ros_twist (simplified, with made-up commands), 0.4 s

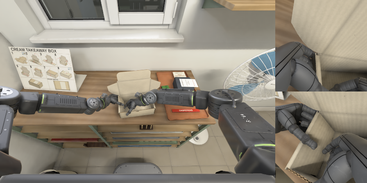R 445 70 815, -55 64 -53, 83 33 -46, 49, tips 16 -4 104, 10 80 105, 5 36 62, -8 34 56, -18 33 50. L 511 103 828, 7 -86 -50, -91 -26 32, 54, tips 13 5 105, 13 -86 105, 5 -36 60, -8 -34 55, -18 -33 50. Base. Head 0 52. Camera 127 -1 1405, 62 0 -78, 0 -100 0

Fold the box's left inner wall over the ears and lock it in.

right_twist: {linear: {x: -0.010, y: 0.014, z: -0.001}, angular: {x: 0.08, y: 0.10, z: 0.49}}
right_gripper: {position: 0.046}
right_thumb: {thumb_x: -0.005, thumb_y: 0.001, thumb_z: 0.000}
right_index: {index_x: 0.004, index_y: 0.001, index_z: -0.001}
right_middle: {middle_x: 0.000, middle_y: 0.000, middle_z: 0.000}
right_ring: {ring_x: 0.000, ring_y: 0.000, ring_z: 0.000}
right_little: {little_x: 0.000, little_y: 0.000, little_z: 0.000}
left_twist: {linear: {x: 0.000, y: 0.002, z: -0.004}, angular: {x: -0.01, y: -0.01, z: 0.01}}
left_gripper: {position: 0.052}
left_thumb: {thumb_x: 0.000, thumb_y: 0.000, thumb_z: 0.000}
left_index: {index_x: 0.001, index_y: 0.004, index_z: 0.000}
left_middle: {middle_x: 0.000, middle_y: 0.000, middle_z: 0.000}
left_ring: {ring_x: 0.000, ring_y: 0.000, ring_z: 0.000}
left_little: {little_x: 0.000, little_y: 0.000, little_z: 0.000}
cmd_vel: {linear: {x: 0.000, y: 0.000}, angular: {z: 0.000}}
head: {pan: 0.00, tilt: 0.00}
